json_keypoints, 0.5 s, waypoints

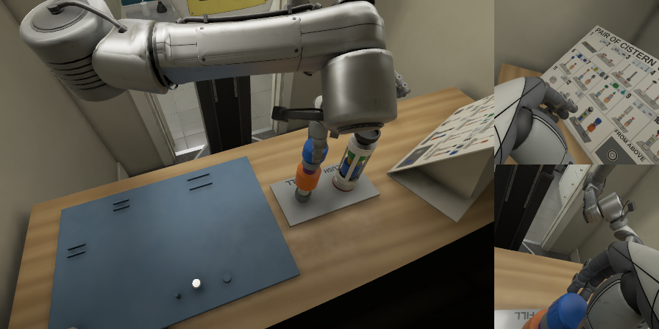R 557 42 209, 0 0 -100, -85 52 0, 44, tips 13 18 134, 25 77 136, 7 78 135, -11 43 71. L 399 362 133, 89 -6 -46, -7 -100 0, 104, tips 9 10 133, 25 -112 135, 6 -113 135, -11 -113 131. Base. Camera 845 -191 600, -59 18 -79, 33 94 -3
{"right": {"points": [556.8, 42.0, 329.2, 583.7, 25.6, 209.1, 529.5, 58.7, 209.3], "thumb": [13.2, 17.9, 134.4], "index": [25.5, 77.3, 135.9], "middle": [6.6, 77.9, 135.5], "ring": [-10.6, 43.3, 70.9]}, "left": {"points": [292.5, 369.3, 187.7, 394.6, 300.2, 132.7, 403.2, 423.6, 132.9], "thumb": [8.8, 10.0, 133.1], "index": [24.9, -112.4, 134.9], "middle": [6.5, -112.6, 135.3], "ring": [-11.4, -113.2, 131.3]}, "base": [0.0, 0.0, 0.000]}

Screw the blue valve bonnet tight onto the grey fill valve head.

{"right": {"points": [557.5, 41.5, 329.0, 576.9, 29.6, 208.9, 537.6, 53.6, 209.0], "thumb": [14.4, 36.0, 131.3], "index": [24.8, 70.4, 133.5], "middle": [6.7, 71.5, 133.1], "ring": [-10.6, 43.3, 65.3]}, "left": {"points": [292.7, 369.0, 187.7, 394.8, 299.9, 132.7, 403.5, 423.3, 132.8], "index": [24.9, -112.5, 134.8]}, "base": [-0.1, -0.1, 0.000]}
